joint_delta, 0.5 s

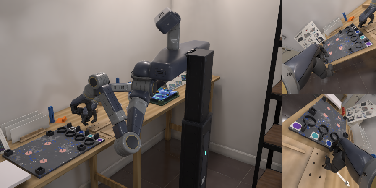R joints 7 50 -56 59 62 -63 -40, 545 56 35, 0 0 -100, 29 96 0, 13, tips 17 27 107, 17 67 108, 7 43 74, -10 40 66, -21 39 59. L joints 98 57 -46 127 74 -106 7, 322 380 274, 0 0 -100, -100 0 0, 15, tips 17 -26 107, 17 -68 108, 6 -44 74, -10 -40 66, -21 -39 60. Torso joints 619. Base. Camera -589 1463 934, 45 -82 -36, -88 -48 0

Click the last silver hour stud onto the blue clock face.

R504499500503499499499501t500500501i501499500m500500499r500500500l500501499 L500500500499500500500501t500500500m500500499r500500500l500500500 B500500500
